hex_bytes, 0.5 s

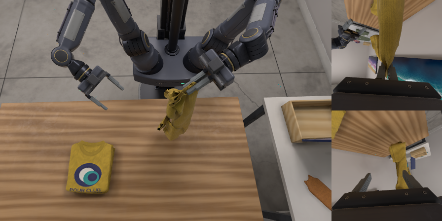R -162 740 344, 75 48 -46, 57 -11 81, 90. L 101 537 285, -80 34 -49, 52 0 -86, 8. Base. Camera 1892, 6 93 37, 100 -6 0

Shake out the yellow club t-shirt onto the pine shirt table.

6DB83B79368B5736032EA9107968679C58048A3F0D800800800
